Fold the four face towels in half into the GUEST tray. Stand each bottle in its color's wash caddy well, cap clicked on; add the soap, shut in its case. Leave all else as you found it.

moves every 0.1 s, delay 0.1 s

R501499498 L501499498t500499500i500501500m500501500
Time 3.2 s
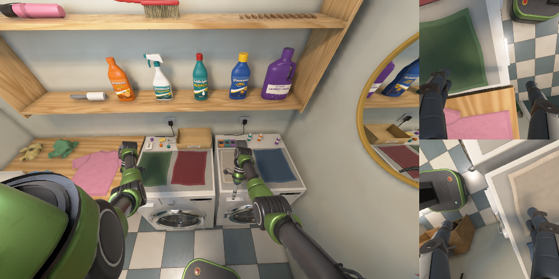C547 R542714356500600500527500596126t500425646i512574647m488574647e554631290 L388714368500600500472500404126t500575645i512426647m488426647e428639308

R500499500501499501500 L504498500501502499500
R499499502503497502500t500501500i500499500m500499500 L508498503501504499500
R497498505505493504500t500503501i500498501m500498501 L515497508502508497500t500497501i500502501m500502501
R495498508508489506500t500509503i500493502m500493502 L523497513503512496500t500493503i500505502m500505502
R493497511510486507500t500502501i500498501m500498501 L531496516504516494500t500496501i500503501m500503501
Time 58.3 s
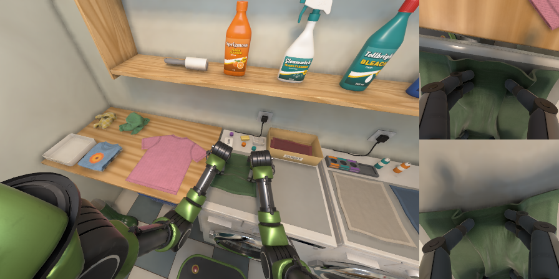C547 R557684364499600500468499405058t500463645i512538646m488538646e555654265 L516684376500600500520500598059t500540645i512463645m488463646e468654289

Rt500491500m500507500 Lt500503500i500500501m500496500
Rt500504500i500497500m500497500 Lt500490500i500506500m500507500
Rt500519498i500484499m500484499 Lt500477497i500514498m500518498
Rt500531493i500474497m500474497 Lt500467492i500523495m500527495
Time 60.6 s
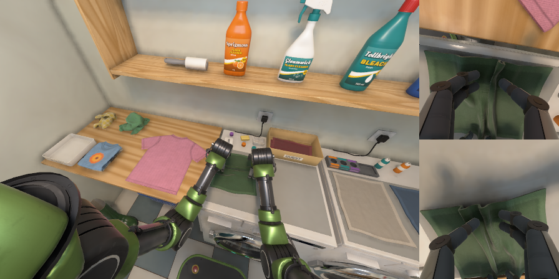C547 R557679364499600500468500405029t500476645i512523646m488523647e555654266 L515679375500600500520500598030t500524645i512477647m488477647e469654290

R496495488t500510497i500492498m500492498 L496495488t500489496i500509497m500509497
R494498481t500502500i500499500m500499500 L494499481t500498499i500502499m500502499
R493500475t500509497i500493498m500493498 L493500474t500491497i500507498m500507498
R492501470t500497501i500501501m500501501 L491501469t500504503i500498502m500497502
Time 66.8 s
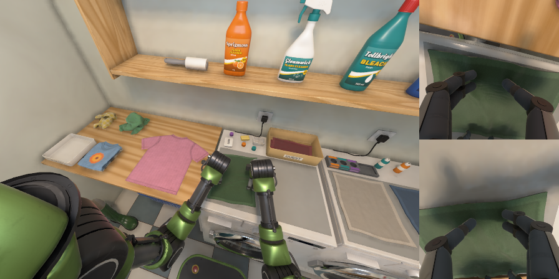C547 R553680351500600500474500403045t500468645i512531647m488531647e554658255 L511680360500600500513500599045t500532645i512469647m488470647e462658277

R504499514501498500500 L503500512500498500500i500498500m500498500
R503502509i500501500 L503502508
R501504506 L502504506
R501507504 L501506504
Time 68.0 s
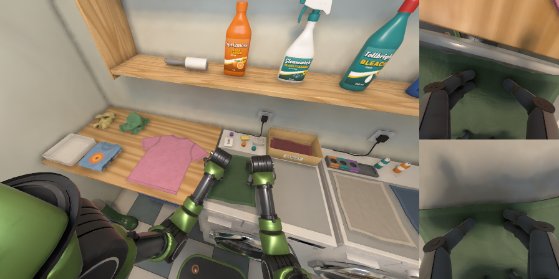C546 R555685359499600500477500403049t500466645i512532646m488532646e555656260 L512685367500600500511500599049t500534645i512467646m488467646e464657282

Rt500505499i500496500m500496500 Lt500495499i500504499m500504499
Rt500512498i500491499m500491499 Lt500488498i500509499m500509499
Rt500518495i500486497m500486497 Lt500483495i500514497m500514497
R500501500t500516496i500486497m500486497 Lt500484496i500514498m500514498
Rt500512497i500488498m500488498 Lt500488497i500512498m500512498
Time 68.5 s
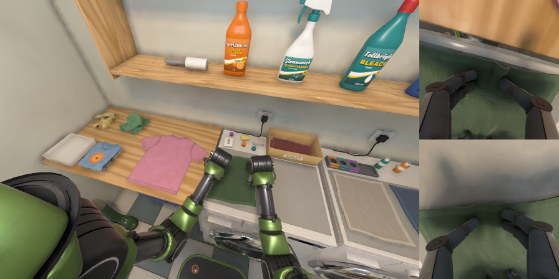C546 R554685359499600500477500403035t500475644i512528646m488527646e555656260 L512685367500600500511500599035t500525644i512473646m488472646e464657282

Rt500503501i500494500m500494500 Lt500496501i500506500m500506500
Rt500499502i500498501m500497501 Lt500500501i500502500m500503500
Rt500494502i500502501m500502501 Lt500506502i500497501m500498501
Rt500490503i500507502m500507502 Lt500510503i500493502m500493502
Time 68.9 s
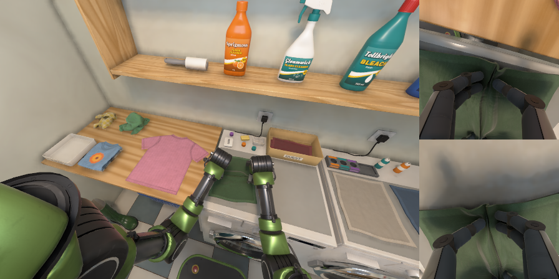C547 R555685359499600500477500403016t500485642i512518644m488518645e555656260 L512685366500600500511500599016t500515642i512482645m488482644e464657282

Rt500488503i500509502m500509502 Lt500512503i500491502m500491502
Rt500490503i500510502m500509502 Lt500511503i500491502m500491502
Rt500491502i500509502m500509502 Lt500509502i500491502m500491502
Rt500493501i500508501m500508501 Lt500507502i500492502m500492502
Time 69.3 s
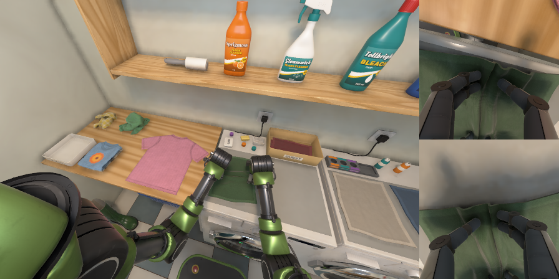C547 R555685359499600501476500403032t500474645i512524646m488524646e555656260 L512685367500600500511500599032t500526645i512476646m488477646e464657282

Ri500507501m500507501 Lt500506501i500493501m500493501
Rt500502499i500500501m500499500 Lt500499500i500499500m500499500
Rt500510498i500494499m500493499 Lt500493498i500505499m500505499
Rt500518495i500487497m500487497 Lt500486496i500510498m500510498
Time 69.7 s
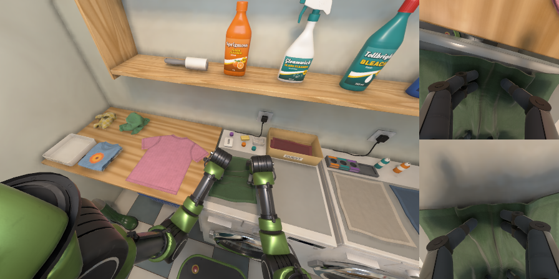C546 R555685359499600501476500403039t500471645i512527647m488527647e555656260 L513685367500600500511500599038t500529646i512473646m488473646e464657282

Rt500523492i500482495m500481495 Lt500481493i500515496m500515496
Rt500519493i500482495m500483495 Lt500478491i500519494m500518494
Rt500510497i500490497m500489497 Lt500486495i500514496m500514496
Rt500501501i500497500m500496500 Lt500496501i500506500m500505500
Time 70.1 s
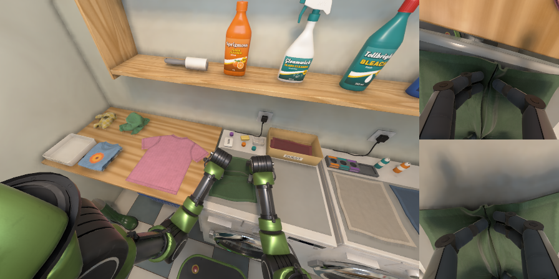C546 R555685359499600500477500403004t500492639i512513643m488513643e555656260 L512685367500600500511500599009t500511640i512485643m488486643e464657282

Rt500497503i500500501m500500501 Lt500503504i500500502m500500502
Rt500491504i500505503m500505502 Lt500505504i500499502m500498502
Rt500487505i500509503m500509503 Lt500505503i500498502m500498502
Rt500487504i500510503m500510503 Lt500505503i500498502m500498502
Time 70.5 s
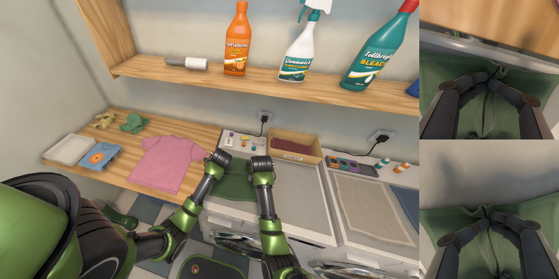C547 R555685359499600500477500403007t500488642i512513644m488512644e555656260 L512685366500600500511500599003t500509641i512490644m488489644e464657282

Rt500489503i500509502m500509502 Li500497502m500498502
Rt500494502i500506502m500506502 Lt500503502
Lt500503501i500497501m500497501
Rt500504499i500498500m500498500 Lt500505501i500495501m500495501
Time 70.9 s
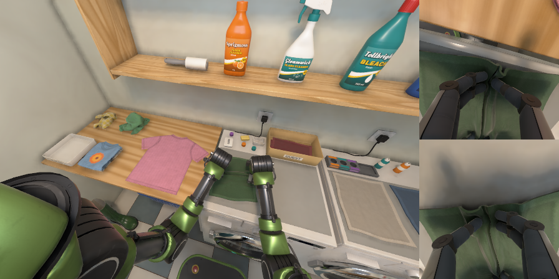C547 R555685359499600501477500403024t500478645i512519646m488520646e555656260 L512685367500600500511500599007t500513644i512489645m488488645e464657282

Rt500510497i500493498m500493498 Lt500507501i500493501m500493501
Rt500513495i500491497m500490497 Li500493501
Ri500492498 Lt500506502i500493502m500494502
Rt500506498i500494499 Lt500502502i500496502m500497502
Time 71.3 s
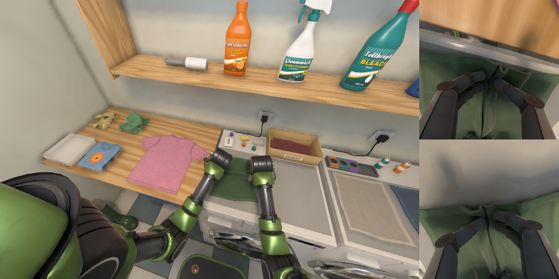C547 R555685359499600500477500403009t500488642i512514644m488514645e555656260 L512685367500600500511500599016t500518644i512485645m488484645e464657282

Rm500496499 Lt500498499i500501500m500501500
Rt500501501m500497500 Lt500491497i500506498m500506498
Rt500499501i500499500m500499500 Lt500488495i500509497m500508497
Rt500500501m500499500 Lm500508498
Rt500503499i500496499m500496499 Lt500487494i500511496m500511496
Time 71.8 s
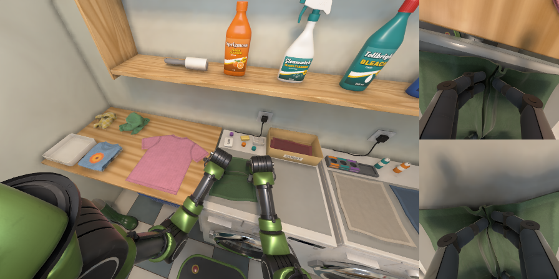C546 R555685359499600500477500403005t500490642i512512645m488512645e555656260 L512685367500600500511500599008t500512643i512487645m488487645e464657282

Lt500491496i500508497m500509497
Rt500502500m500497500 Lt500494498i500506498m500507498
Rt500501500i500498500 Lt500498500i500503499m500504499
Rt500500501i500499500m500499500 Lt500500501i500502500m500502500
Rt500499501i500500501 Lt500502502i500500501m500501500
Rt500498501m500500501 Lt500503502i500499501m500499501
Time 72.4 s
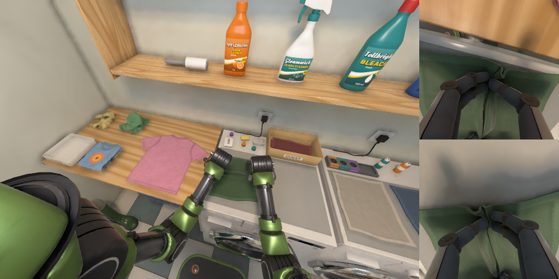C546 R555685359499600500477500403005t500489643i512511645m488511645e555656260 L512685367500600500511500599001t500508642i512491645m488490645e464657282

Rt500498501i500501501 Lt500504502i500499501
Rt500498501 Li500499501
Lt500503502i500499501m500499501
R500499499t500497501i500502501m500502500 L500498500t500504502i500498501m500497501
R500496499t500494501i500505501m500505500 L500495499t500506502i500494501m500494501
R500491500t500492502i500507501m500508501 L500491499t500509501i500491501m500491501
R500487500t500493501i500507501 L500487499t500508501
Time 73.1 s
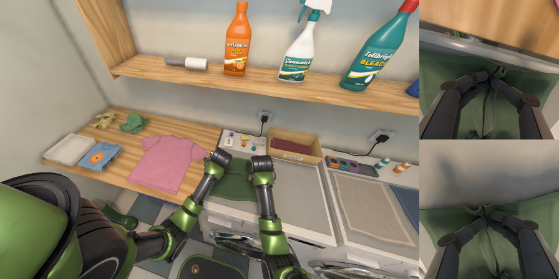C546 R555684359499600500477500403009t500486645i512513646m488513646e555656260 L512684367500600500511500599008t500513645i512488646m488488646e465657282

R500484500 L500484500
R500484500m500502500 L500484501t500502500
R500488502i500501500 L500488502
R501493505 L501493505
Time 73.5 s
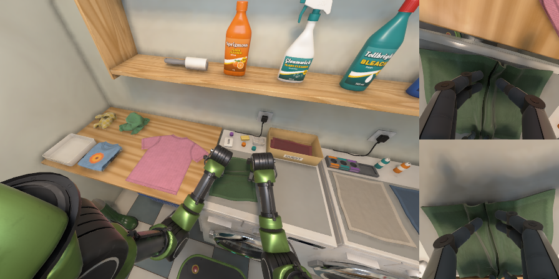C547 R555680359499600500476500403022t500480646i512519647m488519647e555656262 L512680367500600500511500599022t500521645i512481647m488481646e465656283

R502497512 L502497512
R504499520 L504499520
R505500527 L505500527
R506500531 L506500531
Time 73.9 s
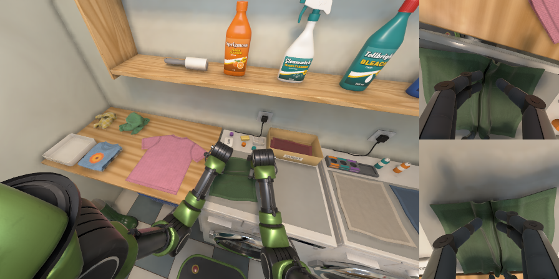C547 R555678364499600500477500403023t500479646i512519647m488519647e555653268 L513678372500600500511500599023t500521645i512481647m488481646e468654288

R505501529 L505501529
R505501525 L504501525
R503504518 L503504519
R503507514 L502507514
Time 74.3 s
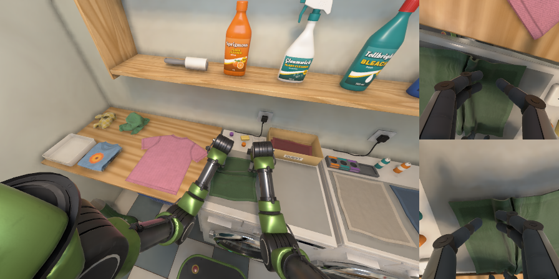C546 R551682367499600500476500403023t500479646i512519647m488519647e548653268 L509682375499600500512500599023t500521645i512481647m488481646e464654289

R502511510 L502511510
R501513507 L501513507
R500512504 L501512505
R500510502 L500510502
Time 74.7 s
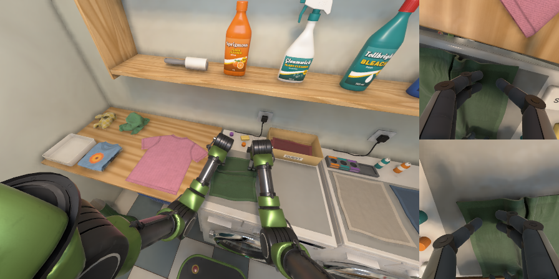C547 R558683378499600500476500403023t500479646i512519647m488519647e555649277 L516683385499600500511500599023t500521645i512481647m488481646e471651296

R500506500 L500506500
hold
L500501499
hold
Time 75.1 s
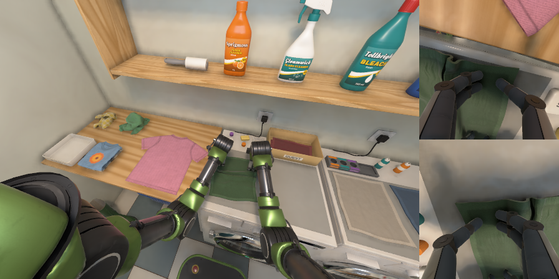C547 R558685379499600500476500403023t500479645i512519647m488519647e555649277 L516684386500600500511500599023t500521645i512481646m488481646e471651296

hold
R500501501 L500501501m500499501
R501501502 L500501502i500499501
R501501505 L501501505t500500501
R502501507 L501501507
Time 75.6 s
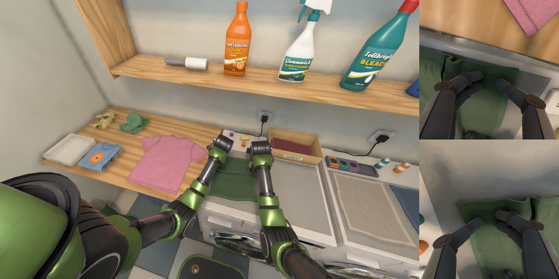C546 R558685379499600500476500403023t500480645i512520647m488520647e556648278 L516684387500600500511500599023t500520645i512480647m488480647e472650298

R502501509 L502501509i500501500
R502501511i500497499m500498500 L502502510i500502499
R502501511t500499500 L502502511t500501500i500503499m500503499
R502501510m500497499 L502501511i500504499
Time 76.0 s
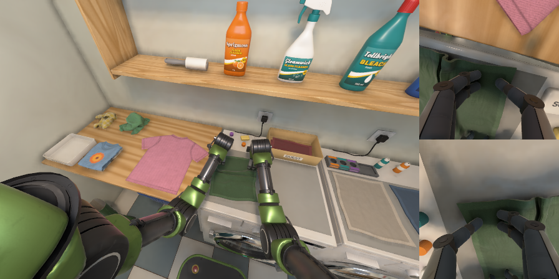C546 R559685382499600500476500403024t500480645i512522647m488521647e556647281 L517684389500600500511500599025t500520646i512477648m488478648e473649300

R502501510i500496499 L501501511t500502500i500504499m500505499
R502501510m500496499 L501501510i500504499m500506499
R502501510t500498501i500496499 L501501510i500504499
R502501510i500496499 L502501510t500502500i500504499m500506498
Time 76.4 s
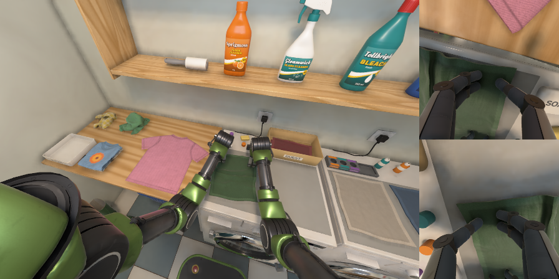C546 R559685386499600500476500403023t500480645i512521647m488520647e556645284 L517684393500600500511500599024t500520645i512480647m488479647e474647303

R502501510m500497500 L502501510
R502501510m500497500 L502501509
R501501508 L501501507
R501501506t500497501 L501501505t500502501i500501500m500501500
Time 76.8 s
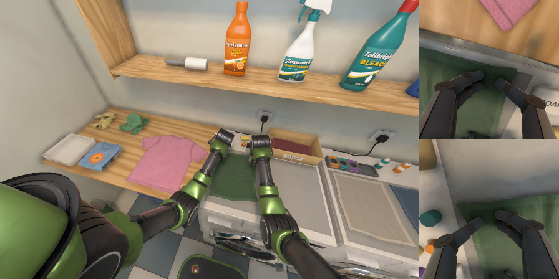C546 R560685388499600500477500403022t500480645i512519646m488520647e556643286 L518685396500600500511500599021t500520645i512482646m488483646e475646305

Ri500498500 L500501503t500502501
Lm500500501
Ri500499500m500496499 Lm500500501
Rt500497500 Lm500499501
hold
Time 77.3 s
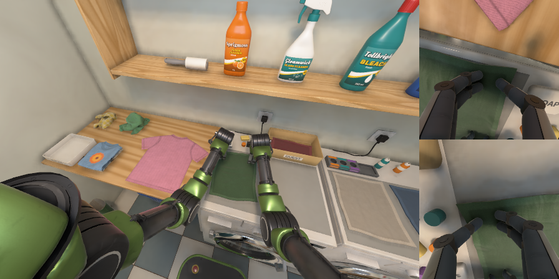C546 R560685390499600500477500403022t500479646i512518646m488520647e556642288 L518685398500600500511500599022t500520645i512481647m488482646e475645306

R500501500t500497500i500501500m500497499 Lt500503501i500501499m500498500
R500499500 L500499500
R500497500t500496501i500503501m500499499 L500497500t500505500i500500499m500496500
R500494499m500500499 L500494499i500499500m500495501
R500492498t500495500i500505500m500503499 L499492498t500506500i500497500m500494500
R499490496t500497500m500505501 L499490495t500503500i500496500m500496500
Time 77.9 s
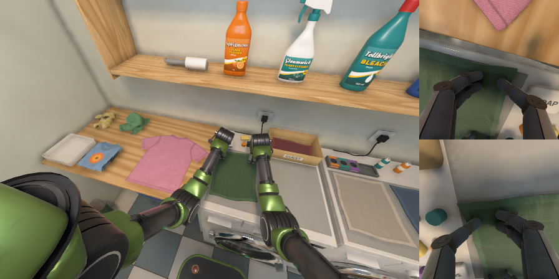C547 R560684390499600500477500403027t500476646i512520647m488518646e556642287 L518684397500600500511500599028t500524646i512480646m488479647e475645305

R499489494i500504500m500506501 L499489493t500502500i500495501m500497500
R498492491500499500500i500503500m500505501 L499492491m500498500
R498495489t500498499i500504500m500505500 L498495489500499500500t500502500i500496501m500497500
R498498485499498500500t500498500m500504500 L497498483500498500500i500497500
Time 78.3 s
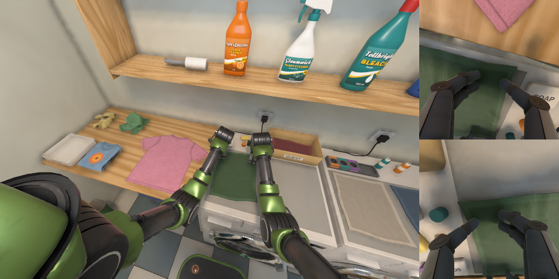C546 R554684381499600501476500403033t500473646i512524647m488523646e549646279 L512684389500600500512500599034t500527646i512476647m488475647e468649298

R497498481500498500500t500497500i500504500m500504500 L497498478500497500500t500503500i500496500m500496500
R497499477500497500500m500503500 L496499472500497500500
R496499474t500496500i500504500m500504500 L495499469t500503500i500496500m500496500
R496499473500497500500t500497500 L495499468500498500500
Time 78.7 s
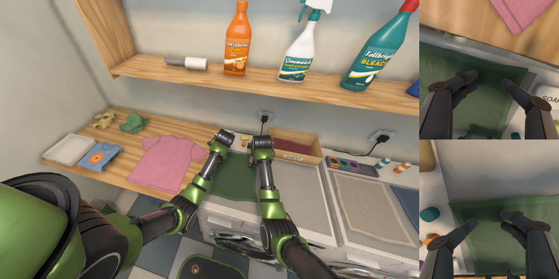C546 R553683374499600500479500402041t500471646i512528647m488528646e549650272 L511683381500600500509500600041t500530646i512472647m488471647e465653291

R496499474t500496500i500504500m500504500 L496499469500498500500t500503500i500496500m500497500
R496499477499497500500 L496500473500497500500t500503500m500497500
R497500481 L496500478500497500500
R497501486500498500500 L497501484
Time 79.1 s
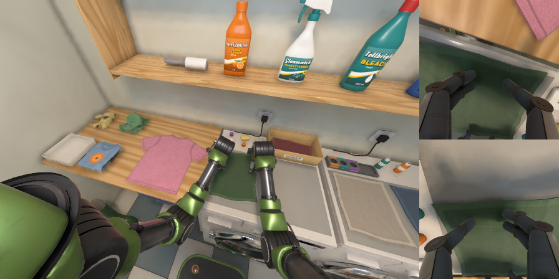C547 R558680373499600500483500402048t500467646i512532647m488532646e556651273 L515680378500600501505499600048t500533646i512468647m488468647e470653291

R498502490m500501500 L498502489
R498506492 L498505492
R498508494 L498508494
R499509495 L499509496
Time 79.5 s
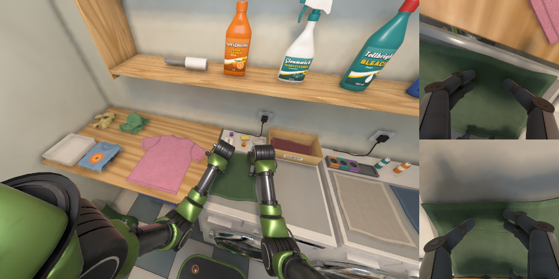C547 R557682370499600500484500401049t500466646i512533647m488533646e556652270 L514681374500600501504499600049t500534646i512468647m488467647e468654288

R499508497 L499509497
R500507498 L499507498
R500505499 L499505498
R500503499 L499503499
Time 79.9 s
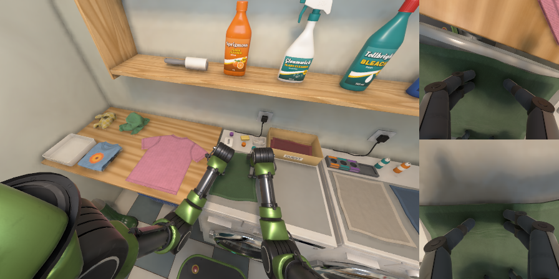C547 R557684369499600500484500401049t500466646i512533647m488533646e556653268 L514684373500600501504499600049t500534646i512468647m488467647e468655287

Li500499500
Rt500499500i500501500
Rt500501500i500500501 Li500501500
Rt500508498i500495499m500495499 Lt500493498i500505499m500505499
Rt500515496i500489498m500489498 Lt500486497i500511498m500510498
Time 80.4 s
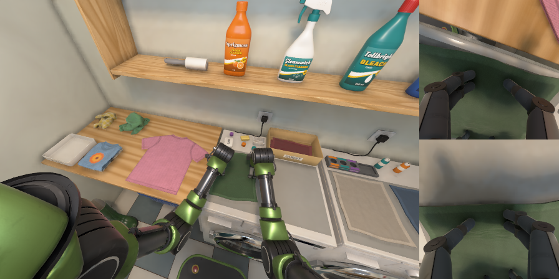C546 R557685369499600500484500401049t500466646i512532646m488533646e556653269 L514685374500600501503499600049t500534646i512468647m488468646e468655287

Rt500520495i500485497m500485497 Lt500481495i500514497m500514497
Rt500519494i500483496m500484496 Lt500482495i500516497m500517497
Rt500512497i500487498m500487498 Lt500486496i500514497m500515497
Rt500504501i500493500m500493500 Lt500495499i500508499m500508499
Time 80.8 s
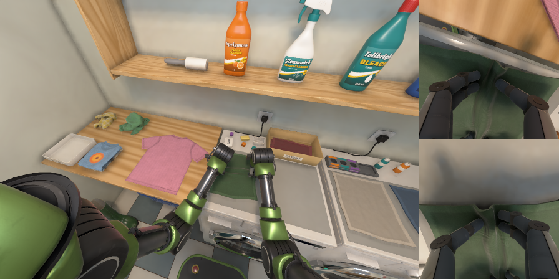C546 R557685369499600500484500401020t500484641i512521644m488521644e556653269 L514685374500600500504500600022t500517641i512479644m488478644e468655287

Rt500498502i500498501m500498501 Lt500500501i500503500m500503500
Rt500492504i500504502m500504502 Lt500507504i500496502m500496502
Rt500487504i500509502m500508502 Lt500513505i500491503m500491503
Rt500487504i500510503m500510503 Lt500513504i500489503m500490503
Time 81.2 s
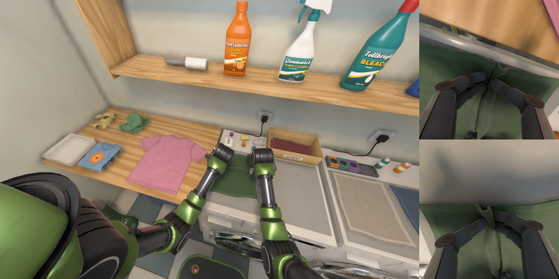C547 R557685369499600500484500401014t500485642i512516644m488516644e556653269 L514685373500600501504499600013t500515642i512485644m488484644e468655287

Rt500489502i500511502m500510502 L500500499t500512503i500489503m500490503
Rt500491502i500509502m500509502 Lt500509502i500490502m500491502
Rt500492501i500509501 Lt500508502i500491502m500492502
Rt500494501i500507501m500507501 Li500492501m500492502
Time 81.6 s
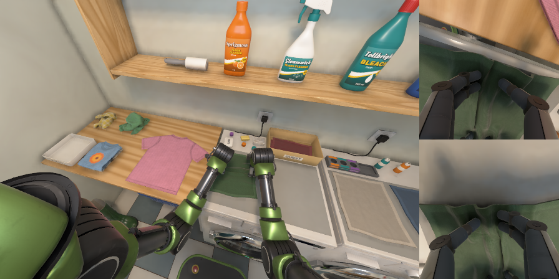C547 R557685369499600501484500401033t500474645i512524646m488524646e556653269 L514685374500600501504499600033t500527646i512477646m488477646e468655287

Rt500503499i500499500m500499500 Lt500497499i500501500m500501500
Rt500514496i500490498m500491498 Lt500488496i500509498m500508498
Rt500525491i500481495m500482495 Lt500480493i500515496m500514496
Rt500530486i500475491m500476491 Lt500478491i500519494m500518494
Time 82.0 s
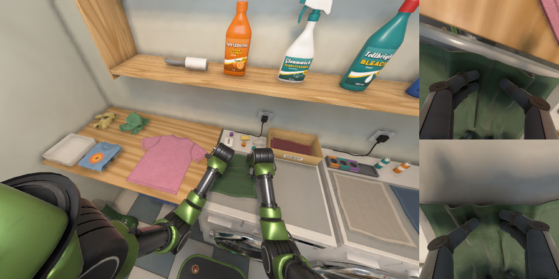C547 R557685369499600500484500401027t500479644i512523646m488523646e556653269 L514685373500600501504499600028t500522644i512477646m488477646e468655287

Rt500521490i500480493m500481493 Lt500481492i500517494m500517494
Rt500508498i500490498m500490498 Lt500490497i500511497m500511497
Rt500503501i500495500m500495500 Lt500497501i500504500m500505500
Rt500502501i500496500m500496500 Lt500501503i500501502m500502501
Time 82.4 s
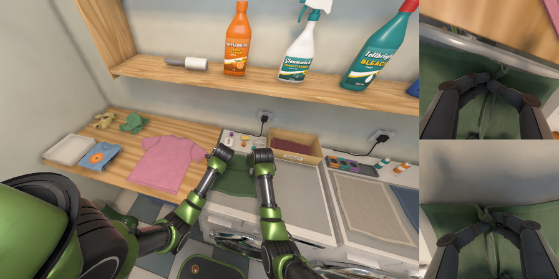C547 R557685369499600500484500401000t500494638i512510642m488510642e556653268 L514685373500600500504500600000t500505637i512493641m488491642e468655287

Rt500504500i500494499m500495499 Lt500500502i500502501m500503500
Rt500504500
Rt500507498i500492497m500492497 Lt500498500i500503499m500505499
R499500499t500517491i500484492m500484493 Lt500488494i500511495m500513495
Rt500521487i500479490m500480490 Lt500481488i500518491m500519491
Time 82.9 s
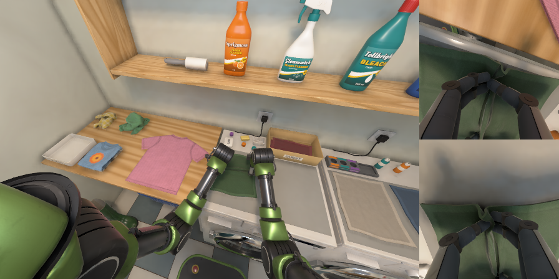C547 R557685369499600500484500401000t500493641i512510645m488510644e556653269 L514685373500600501504499600000t500505640i512493643m488492644e468655287

Rt500521487m500479490 Lt500480488i500518491m500519491
Rt500521487i500479490
Lm500517491
Li500517492m500518491
Lt500481488
hold
Lt500481488i500517491
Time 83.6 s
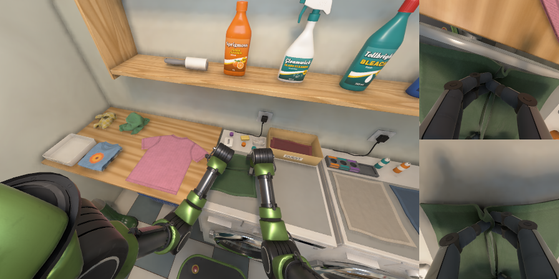C547 R557685369499600500484500401000t500494641i512509644m488509644e556653269 L514685373500600501504499600000t500502639i512497643m488495643e468655287

Lt500485491m500516492
hold
R500499499 L500499500i500515492
R500498499 L500498500t500484490i500516491m500516491
R500495499 L500495500
R500492499 L500492500m500517491
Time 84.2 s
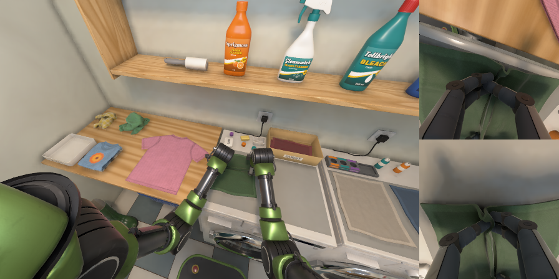C547 R557685369499600500484500401000t500494641i512509644m488508644e556653269 L514685374500600500504500600000t500498638i512499642m488498643e468655287

R500489499 L500490499
R500488499500501500500 L499489499
R500488499 L499489499t500510507i500495504m500496503
R499489499 L500488500500501500500t500508507i500497504m500498503
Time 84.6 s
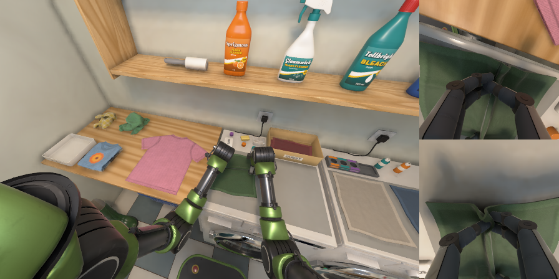C547 R557682369499600500484500401000t500494641i512509644m488508644e556653269 L514682373500600501504499600000t500498638i512499642m488499643e468655287

R499489499 L500488500m500499503
R499488499 L500488499t500503504i500502501m500502501
R500488499 L500489499t500504502i500499500m500501500
R500491499 L500491499t500503501i500501499m500501499
